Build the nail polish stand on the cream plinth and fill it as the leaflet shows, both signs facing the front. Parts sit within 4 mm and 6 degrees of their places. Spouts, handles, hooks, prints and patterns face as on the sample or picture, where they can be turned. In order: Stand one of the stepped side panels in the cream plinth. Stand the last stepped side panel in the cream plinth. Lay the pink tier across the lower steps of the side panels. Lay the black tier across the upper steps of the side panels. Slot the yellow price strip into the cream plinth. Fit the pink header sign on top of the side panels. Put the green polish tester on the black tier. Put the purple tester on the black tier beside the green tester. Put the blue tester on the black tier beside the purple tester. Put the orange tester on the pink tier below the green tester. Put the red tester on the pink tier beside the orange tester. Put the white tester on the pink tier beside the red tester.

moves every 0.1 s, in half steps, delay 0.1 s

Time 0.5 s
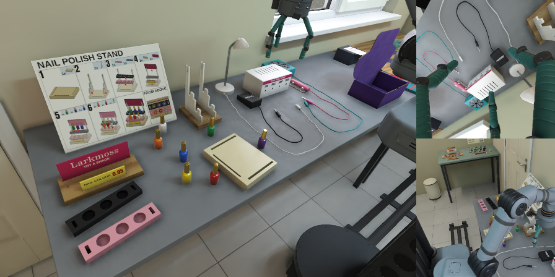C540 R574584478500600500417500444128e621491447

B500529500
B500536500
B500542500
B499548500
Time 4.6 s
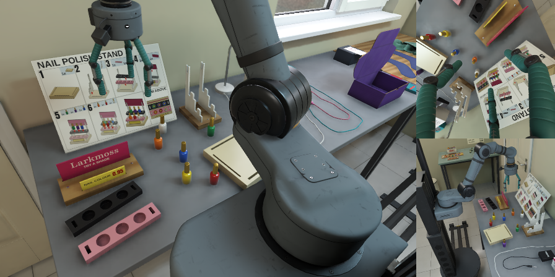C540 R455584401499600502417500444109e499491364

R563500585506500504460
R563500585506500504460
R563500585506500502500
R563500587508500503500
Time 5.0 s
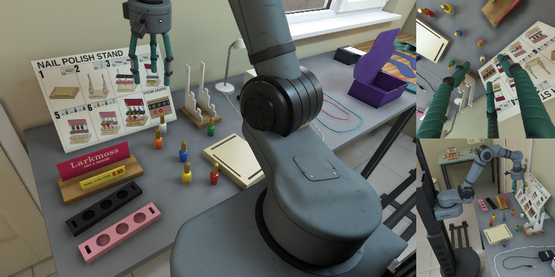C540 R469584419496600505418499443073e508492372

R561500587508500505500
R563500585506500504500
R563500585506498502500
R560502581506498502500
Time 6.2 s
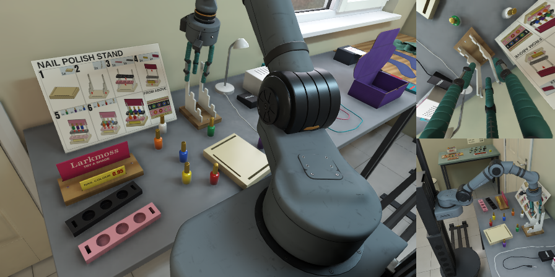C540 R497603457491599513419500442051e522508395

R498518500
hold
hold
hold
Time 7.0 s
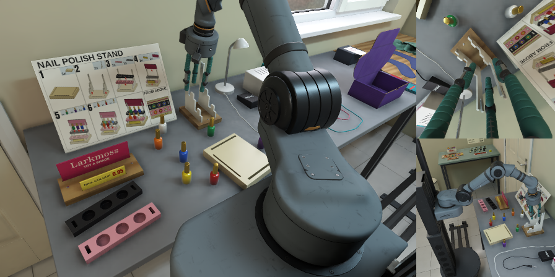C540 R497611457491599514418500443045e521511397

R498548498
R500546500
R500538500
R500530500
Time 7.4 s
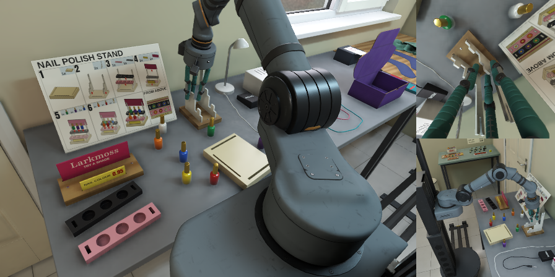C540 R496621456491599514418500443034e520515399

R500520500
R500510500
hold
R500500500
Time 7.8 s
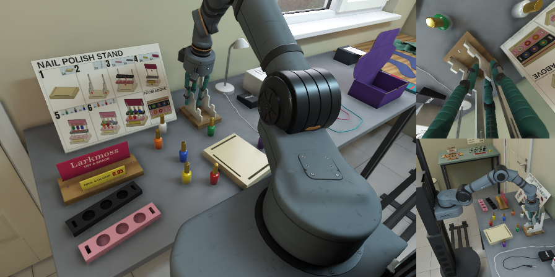C540 R496625456491599514418500443034e519518400

R500500500500502500466
hold
hold
hold
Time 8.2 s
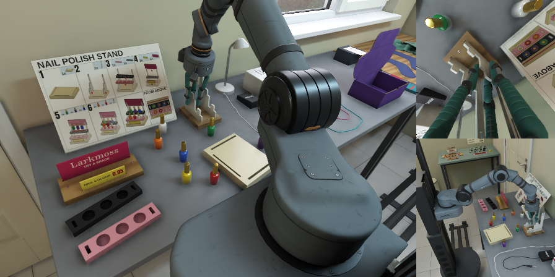C540 R496625456491599514417500444025e519518400

hold
hold
hold
hold
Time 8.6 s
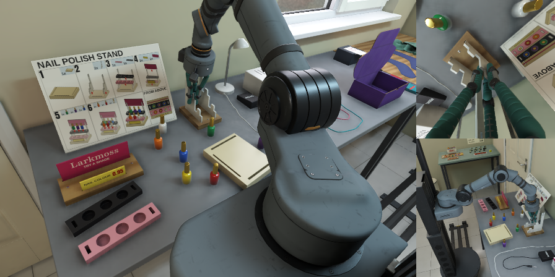C540 R496626456491599514417500444012e519518400

hold
hold
hold
hold
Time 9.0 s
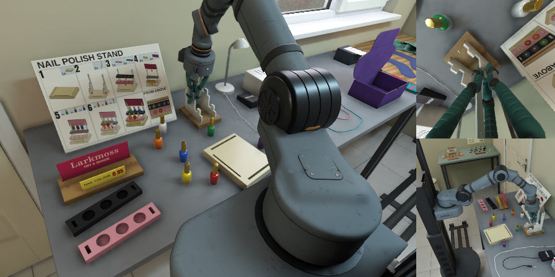C540 R496625456491599514417500444011e519518400

R500484500
R500464498
R505442492
R511430485
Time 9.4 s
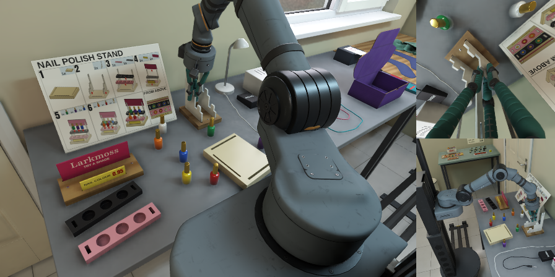C540 R496620456491599514417500444011e519516399

R520432476498506500500
R525444468498514500500
R525464470500524500500
R520478474500532500500e514474475
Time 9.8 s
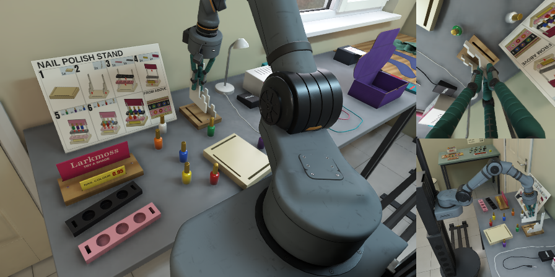C540 R500607451491598515414500450011e523505392

R520486476498536500500
R522486476498538500500
R522488474500538500500
R523490470500538500500
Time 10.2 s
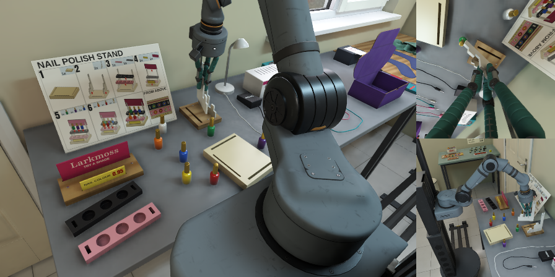C540 R505603445495599517403500475011e525499387

R525492468498536500500
R527492466498536500500
R527492464500536500500
R527494462500538500500
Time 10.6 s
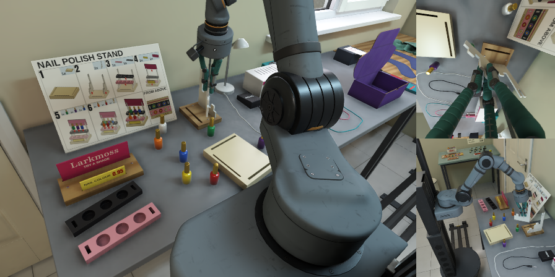C540 R510602438500599517400500502011e527494381

R529496462498538498500
R529498464498538498500
R527498466498536500500
R525498468500536500500
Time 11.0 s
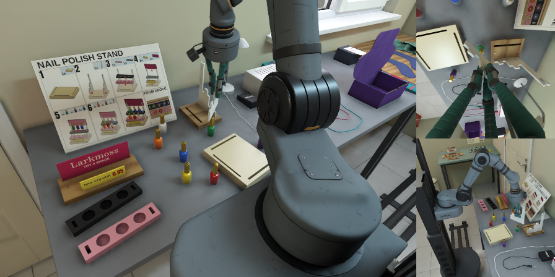C540 R516601430505599516405500530011e528490376

R525502470500538500500
R522504472498538500500
R520506474498536500500
R520508476500536500500
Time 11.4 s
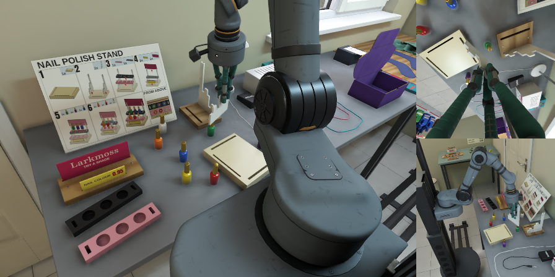C540 R521601424509599514417500555011e528488372

R520512476500534498500
R520518476500530498500
R522538472500520498500
R522556472
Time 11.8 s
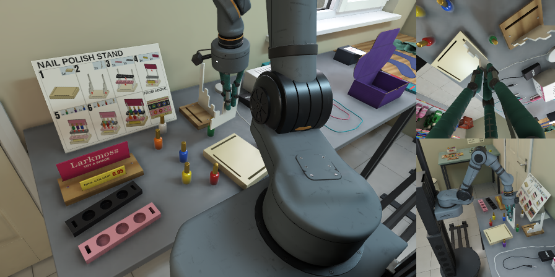C540 R526605418513598512432500573011e528487371

R514556479
R505544490
R500526498
R500512500
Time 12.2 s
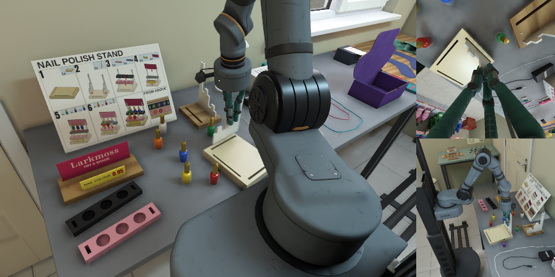C540 R528615414513598511433501574011e526490377

R502506500
hold
hold
R500500500
hold
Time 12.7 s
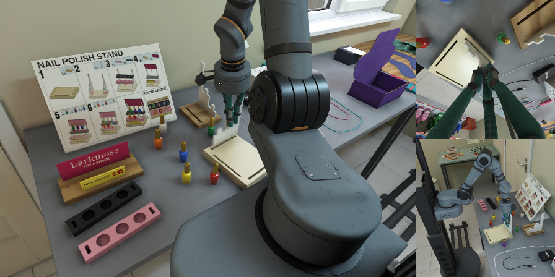C540 R528617414513598511433500574011e526491379

hold
R498502498500500502500
R494504496
R494506496498500502500
R496510496
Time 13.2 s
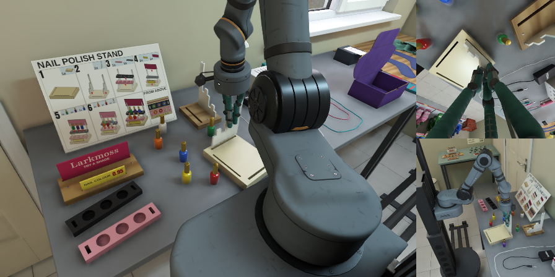C540 R528617414512599511433500574011e526492379

R500512498
R502512500
R500508500
hold
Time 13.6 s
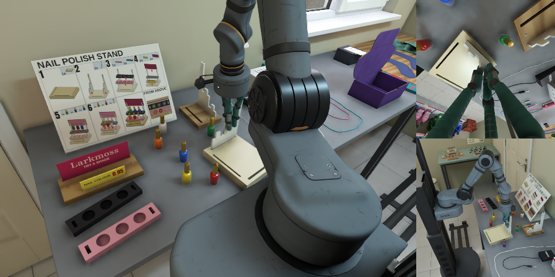C540 R528620414512599510433500574011e525493381

R500502500
R500504500
R500504500
R500504500
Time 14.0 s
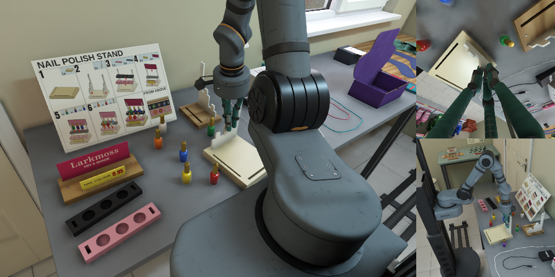C540 R527620414512599511433500574011e525493381

R500508500
R500510500
R500510500
R500512500
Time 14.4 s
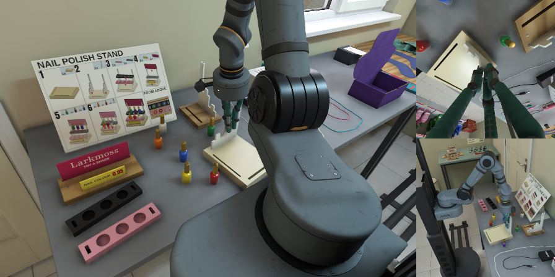C540 R527622414512599510433500574011e525494383

R500510498
R498508500
R500506500
R500506500
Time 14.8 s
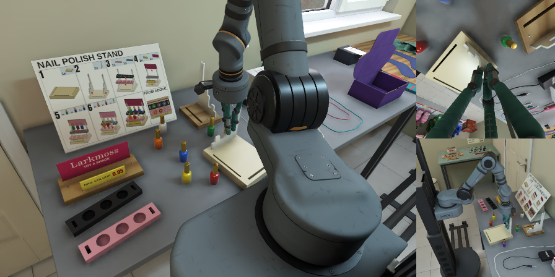C540 R527624414512599511433500574011e524496384

hold
R500502500
R500504500
hold
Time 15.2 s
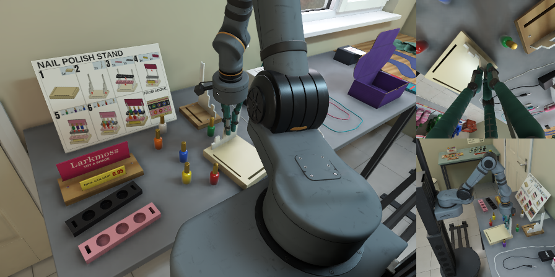C540 R527625414512599511433500574011e524496385

hold
R500500500
hold
hold
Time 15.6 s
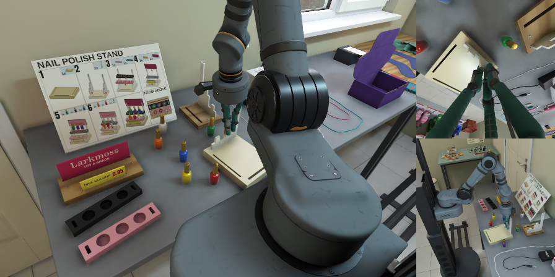C540 R527625414512599510433500574011e524496385

hold
R500500500500500500516
hold
hold
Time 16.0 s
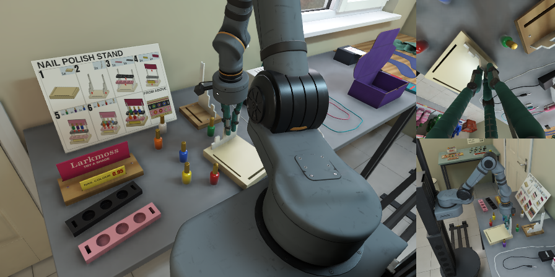C540 R527624414512599511433500574015e524496385

hold
hold
R500488500
R502472500
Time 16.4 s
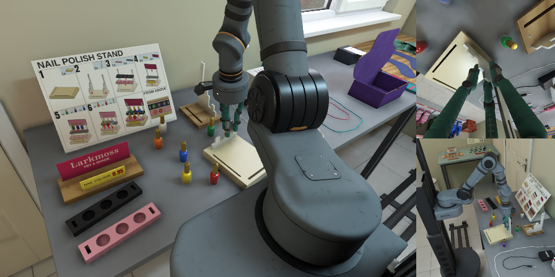C540 R527624414512599510433500574027e524496385

R502450498
R500434498500500500523
R486434495
R473446490
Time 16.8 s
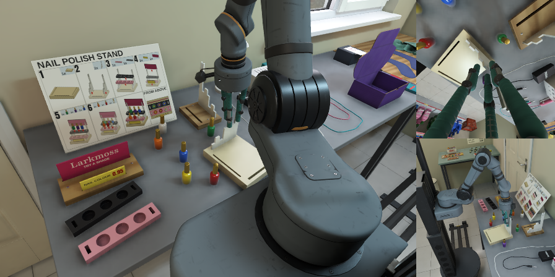C540 R527613414512599511433500574031e527490377

R458460493
R450470500
R457480509500490500500
R474490518500478500500
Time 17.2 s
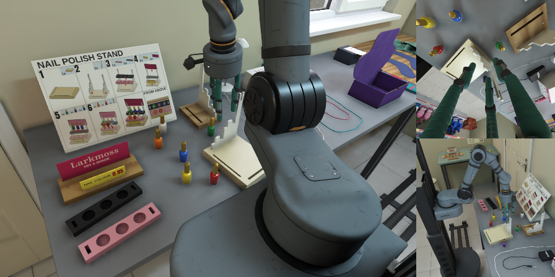C540 R518604413512599511432500573050e524486369

R488494529500470500500
R491496537500466500500
R490496545500462500500
R492496550500462502500
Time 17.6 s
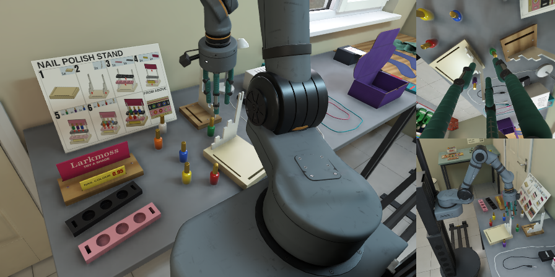C540 R515603419509599513417500556050e523487370

R494496552500462502500
R496496552502462500500
R494496552502462500500
R494496550500462500500
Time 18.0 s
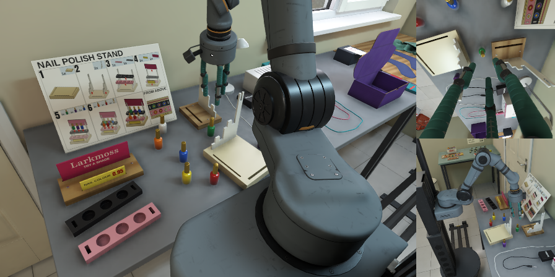C540 R514602431505599515405500530050e525490376

R494496550502460500500
R494498552502460500500
R492496552502462500500
R494496552500462500500
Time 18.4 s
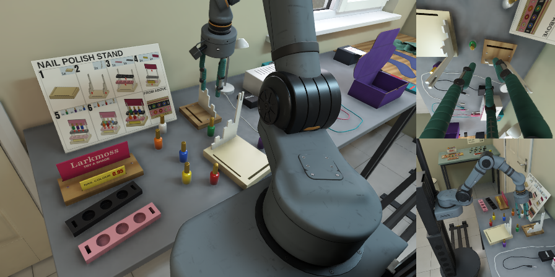C540 R513602442500599516400500501050e527494382

R494496550500462502500
R496498550502462502500
R494498552502462500500
R492496550502462500500
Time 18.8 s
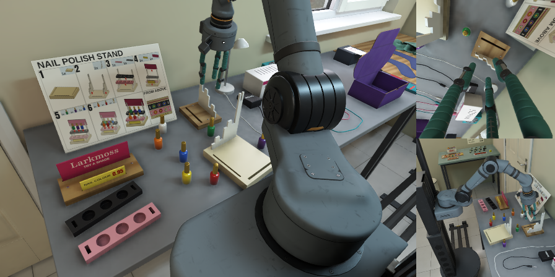C540 R511601452495599515404499473050e529500389

R494500546502462500500
R497504540502462500500
R497514536502470500500
R496522530502480500500
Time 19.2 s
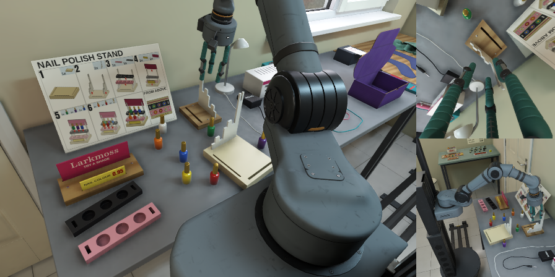C540 R510601462491599514415500448050e530508396

R494528520502490500500
R497530510
R500520504
R500508502500500500500
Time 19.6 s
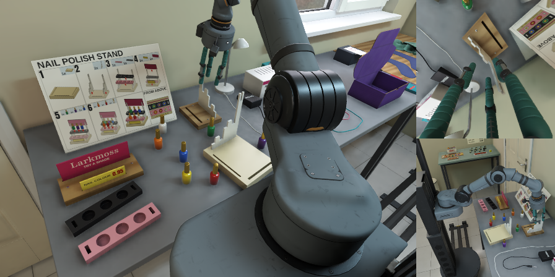C540 R510608465490599514418500442050e529514401

hold
R500500500
R500500500500500500484
R500510498
R498524498500502500500
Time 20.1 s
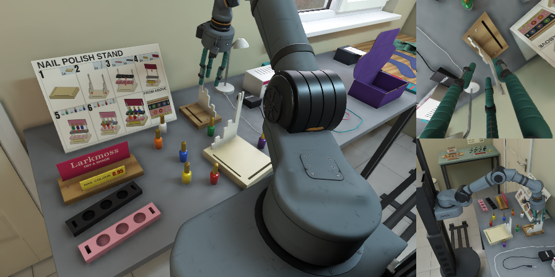C540 R510608466490599513419500442050e529515401

R496538498
R496546500
R498546500
R500546500
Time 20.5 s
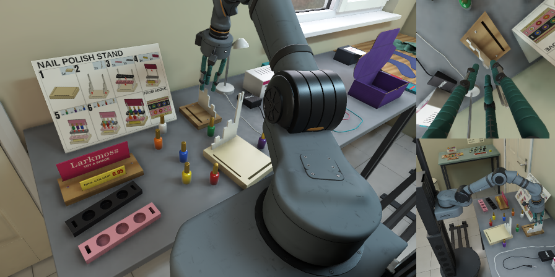C540 R509615465490599513418500443034e528518403

R500540500502502500500
R500534500
R500522500
R500512500
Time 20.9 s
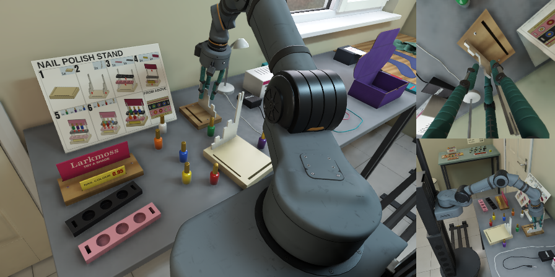C540 R509624465490599514417500443034e528522404

R500504500
hold
hold
R500500502500500500466
hold
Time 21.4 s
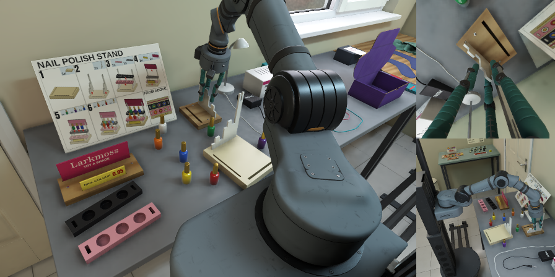C540 R509626465490599514418500443034e528523405

R500500500
hold
hold
hold
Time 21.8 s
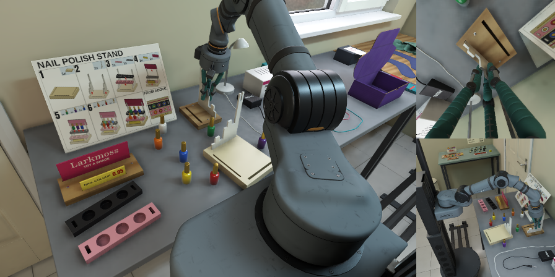C540 R509626465490599514418500443013e528523405

hold
hold
hold
hold
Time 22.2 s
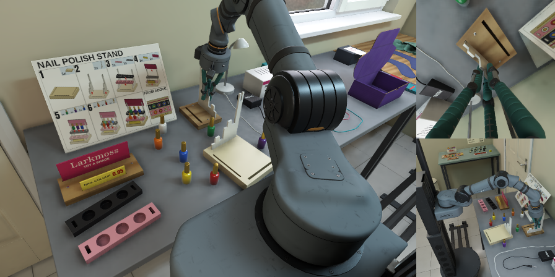C540 R509626465490599514418500443012e528523405

hold
hold
R500484500
R502466500
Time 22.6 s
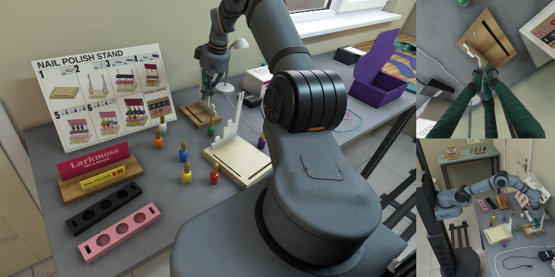C540 R509626465490599514418500443011e528523405

R514458497
R529460492
R552464482
R571468470
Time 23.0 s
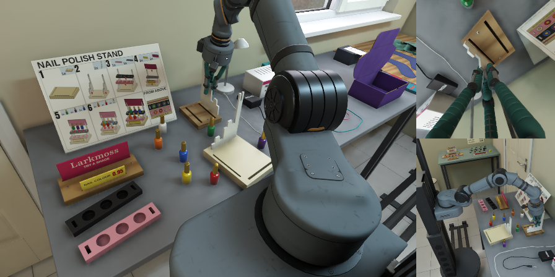C540 R512618465491598514418500443011e530517402

R576470454498502500500
R569474445498506500500
R552480450498520500500
R539486459498532500500
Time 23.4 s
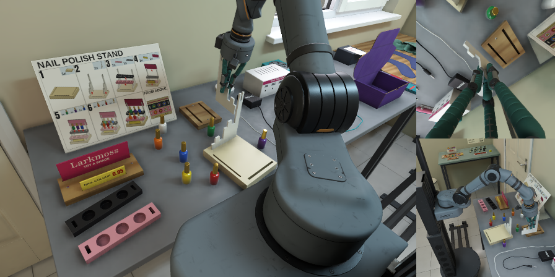C540 R527611456491598515416500445011e541506395

R531490464498536500500
R531490462498538500500
R531488458498538500500
R530488454498538500500
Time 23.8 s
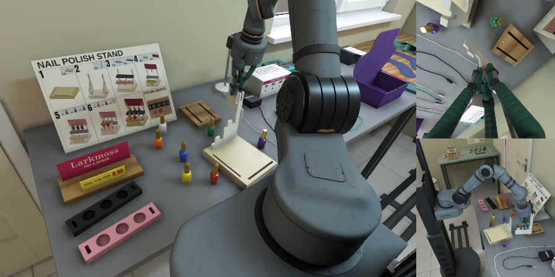C540 R535609447494598517405500468011e544499389

R530488450498536498500e511474465
R530488448498536498500
R532488448498538500500
R530488446498538500500
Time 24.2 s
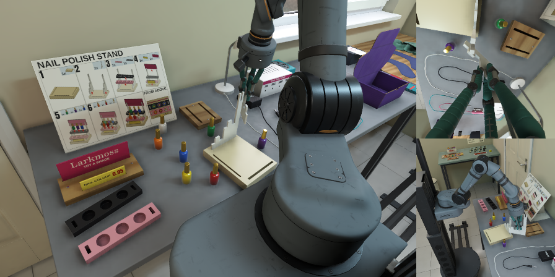C540 R541606437500599517400500496011e546492381

R529488444498538500500
R531488444498538500500
R530490446498538500500
R526492448498536500500
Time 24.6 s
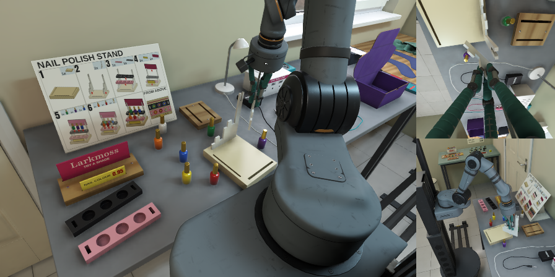C540 R548603425504599516403500524011e547487372

R522494450498536500500
R522496450498538500500
R520498451498538498500
R518498453498538498500
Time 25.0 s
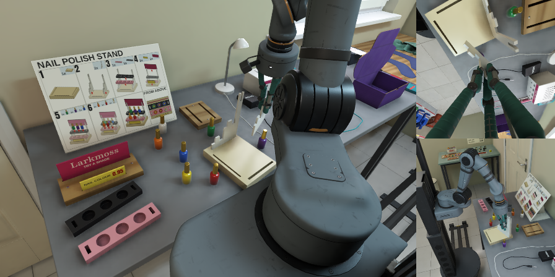C540 R553602414508599514413499550011e547484364

R516500455498538500500
R513504459500534500500
R509506467500522500500
R502506474
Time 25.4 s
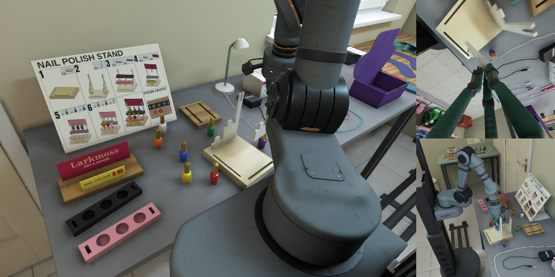C540 R557602404511599511430500572011e546482359

R501506482e512498495
R501506482e535500495
R504506478e547502490
R504506476e545504488
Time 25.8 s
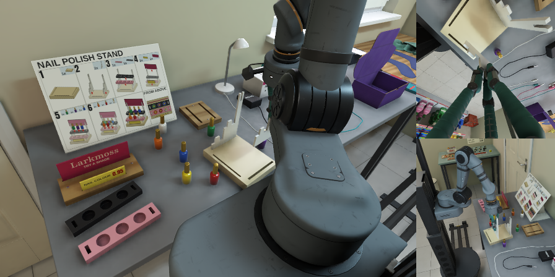C540 R557603400513599511433501574011e548481357

R502508476e539504487
R500508478e529504490
R500508478e519502489
R496514472e514506495
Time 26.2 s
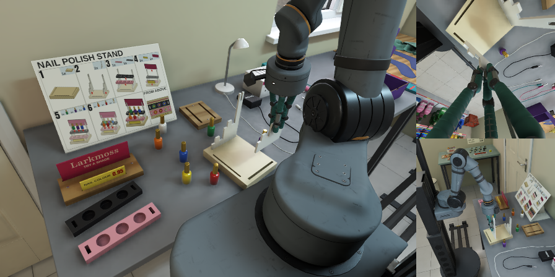C540 R558604394513599511433500574011e556482355

R491528461e512512499
R486538455e502518502
R487542463e496522506
R490542479e493526513
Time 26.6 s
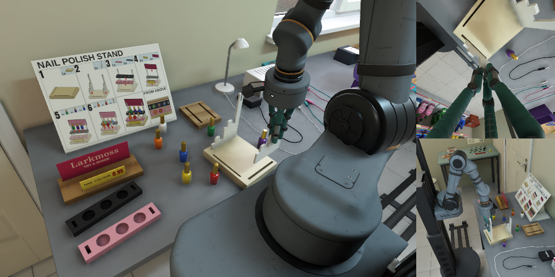C540 R556610387513599511433501574011e558484354

R493532491e493522513
R496518498e498512506
Re504508496
R500502500
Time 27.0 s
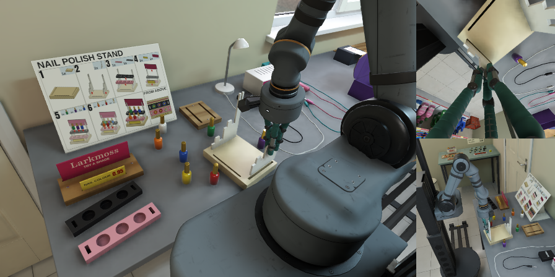C540 R555617384512599511433500574011e557489356

hold
hold
R500500500
hold
